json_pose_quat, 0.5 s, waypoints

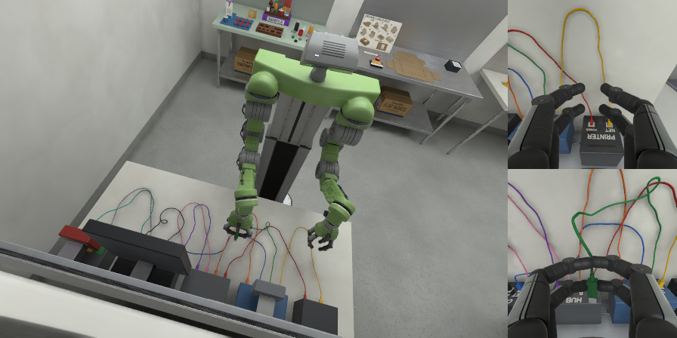R 535 -138 157, 12 0 -99, 0 100 0, 0, tips 18 -6 129, 18 4 131, -18 11 128, -18 -13 129. L 484 211 141, 22 -1 -98, 0 100 -1, 22, tips 19 19 147, 18 -19 146, -18 -19 146, -18 19 147. Base. Camera 893 -119 1124, -59 -2 -81, -23 96 14
{"right": {"position": [0.535, -0.138, 0.157], "rotation": [0.060, 0.000, 0.998, -0.001], "gripper": 0.000, "thumb": [0.018, -0.006, 0.129], "index": [0.018, 0.004, 0.131], "middle": [-0.018, 0.011, 0.128], "ring": [-0.018, -0.013, 0.129]}, "left": {"position": [0.484, 0.211, 0.141], "rotation": [0.111, -0.002, 0.994, -0.006], "gripper": 0.022, "thumb": [0.019, 0.019, 0.147], "index": [0.018, -0.019, 0.146], "middle": [-0.018, -0.019, 0.146], "ring": [-0.018, 0.019, 0.147]}, "base": [0.000, 0.000, 0.000]}

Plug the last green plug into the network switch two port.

{"right": {"position": [0.535, -0.138, 0.158], "thumb": [0.018, 0.015, 0.111], "index": [0.018, -0.029, 0.097], "middle": [-0.018, -0.020, 0.102], "ring": [-0.018, 0.020, 0.102]}, "left": {"position": [0.451, 0.241, 0.151], "rotation": [0.122, -0.002, 0.993, -0.001], "middle": [-0.018, -0.019, 0.147], "ring": [-0.018, 0.018, 0.147]}}
